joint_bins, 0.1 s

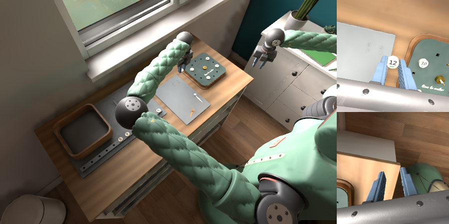R joints 100 98 -99 136 -90 92 108, 455 -512 90, 0 0 -100, -94 -34 0, 30. L joints 99 11 -100 88 -81 82 71, 766 -169 90, 0 0 -100, -9 -100 0, 23. Torso joints 527. Base. Camera 303 452 968, 32 -36 -88, -73 -69 1

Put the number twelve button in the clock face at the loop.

128 128 128 128 128 128 128 70 126 118 129 118 128 129 128 0 128 128 128 128
